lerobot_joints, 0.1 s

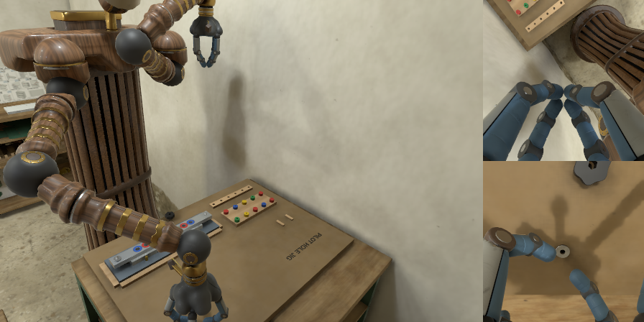R joints 46 83 -109 74 88 -70 -3, 778 -372 57, 0 0 -100, 83 55 0, 34, tips 0 -27 163, 146 0 157, 0 26 163, -146 0 158. L joints -61 107 31 135 -148 -112 -6, 288 252 622, 0 0 -100, 0 -100 0, 10, tips 0 14 179, 14 0 178, 0 -15 179, -14 0 178. Torso joints 416. Base. Camera 1169 -782 867, -49 74 -46, 82 57 4
{"right_j1.pos": 45.7, "right_j2.pos": 82.9, "right_j3.pos": -108.7, "right_j4.pos": 74.5, "right_j5.pos": 87.7, "right_j6.pos": -69.9, "right_j7.pos": -3.2, "right_grip.pos": 17, "right_thumb_x.pos": 0.0, "right_thumb_y.pos": -27.1, "right_thumb_z.pos": 163.1, "right_index_x.pos": 146.0, "right_index_y.pos": 0.0, "right_index_z.pos": 157.4, "right_middle_x.pos": -0.1, "right_middle_y.pos": 26.4, "right_middle_z.pos": 162.9, "right_ring_x.pos": -145.5, "right_ring_y.pos": 0.0, "right_ring_z.pos": 157.9, "left_j1.pos": -61.4, "left_j2.pos": 107.0, "left_j3.pos": 30.6, "left_j4.pos": 135.2, "left_j5.pos": -148.2, "left_j6.pos": -111.9, "left_j7.pos": -5.9, "left_grip.pos": 5, "left_thumb_x.pos": 0.0, "left_thumb_y.pos": 14.5, "left_thumb_z.pos": 178.9, "left_index_x.pos": 14.4, "left_index_y.pos": 0.5, "left_index_z.pos": 178.5, "left_middle_x.pos": 0.0, "left_middle_y.pos": -15.0, "left_middle_z.pos": 178.8, "left_ring_x.pos": -14.5, "left_ring_y.pos": 0.5, "left_ring_z.pos": 178.4, "t1.pos": 415.8, "forward.pos": 0.0, "left.pos": 0.0, "turn_left.pos": 0.0}

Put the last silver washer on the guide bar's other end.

{"right_j1.pos": 45.6, "right_j2.pos": 82.3, "right_j3.pos": -108.9, "right_j4.pos": 74.0, "right_j5.pos": 87.2, "right_j6.pos": -69.5, "right_j7.pos": -3.4, "right_grip.pos": 17, "right_thumb_x.pos": 0.0, "right_thumb_y.pos": -27.0, "right_thumb_z.pos": 163.1, "right_index_x.pos": 146.0, "right_index_y.pos": 0.0, "right_index_z.pos": 157.3, "right_middle_x.pos": -0.1, "right_middle_y.pos": 26.7, "right_middle_z.pos": 163.0, "right_ring_x.pos": -145.0, "right_ring_y.pos": 0.0, "right_ring_z.pos": 158.5, "left_j1.pos": -61.4, "left_j2.pos": 107.0, "left_j3.pos": 30.6, "left_j4.pos": 135.2, "left_j5.pos": -148.2, "left_j6.pos": -111.9, "left_j7.pos": -5.8, "left_grip.pos": 5, "left_thumb_x.pos": 0.0, "left_thumb_y.pos": 14.5, "left_thumb_z.pos": 178.9, "left_index_x.pos": 14.7, "left_index_y.pos": 0.4, "left_index_z.pos": 178.6, "left_middle_x.pos": 0.0, "left_middle_y.pos": -15.1, "left_middle_z.pos": 178.8, "left_ring_x.pos": -14.8, "left_ring_y.pos": 0.4, "left_ring_z.pos": 178.6, "t1.pos": 415.8, "forward.pos": 0.0, "left.pos": -0.1, "turn_left.pos": 0.0}
